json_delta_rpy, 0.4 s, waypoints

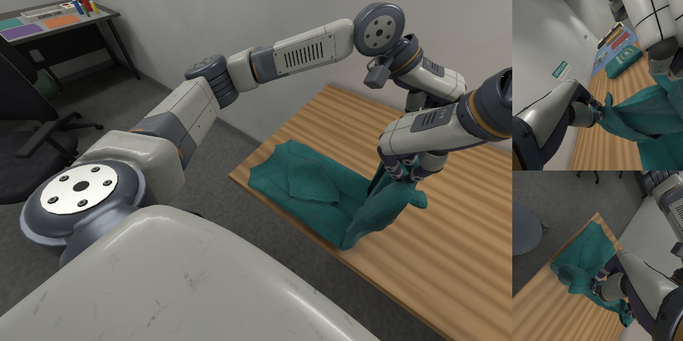R 407 -33 288, 24 -33 -91, 0 94 -34, 0, tips 13 35 125, 17 50 125, 7 45 63, -10 42 56, -22 42 51. L 566 -31 287, 17 -31 -94, -17 93 -34, 0, tips 14 -40 125, 16 -56 127, 6 -45 63, -10 -43 56, -22 -42 51. Base. Head 39 54. Camera 108 46 560, 45 37 -81, 63 -78 0

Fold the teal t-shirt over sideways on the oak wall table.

{"right": {"position": {"x": -6.1, "y": -54.4, "z": 0.6}, "rotation": {"roll": 0.2, "pitch": -0.1, "yaw": -4.5}, "thumb": {"thumb_x": 7.0, "thumb_y": 40.2, "thumb_z": -21.5}, "index": {"index_x": 8.3, "index_y": -37.2, "index_z": -25.1}, "middle": {"middle_x": 0.0, "middle_y": 0.0, "middle_z": -0.1}, "ring": {"ring_x": -0.2, "ring_y": 0.2, "ring_z": -0.3}, "little": {"little_x": 0.5, "little_y": -0.2, "little_z": 0.4}}, "left": {"position": {"x": -7.4, "y": -67.8, "z": 0.4}, "rotation": {"roll": 0.1, "pitch": 0.1, "yaw": -4.5}, "thumb": {"thumb_x": 5.9, "thumb_y": -40.0, "thumb_z": -23.4}, "index": {"index_x": 8.9, "index_y": 42.8, "index_z": -26.2}, "middle": {"middle_x": 0.0, "middle_y": 0.0, "middle_z": -0.1}, "ring": {"ring_x": -0.1, "ring_y": -0.3, "ring_z": -0.2}, "little": {"little_x": 0.4, "little_y": 0.0, "little_z": 0.0}}, "base": {"forward": 0.9, "left": 19.2, "turn_left": 4.2}}
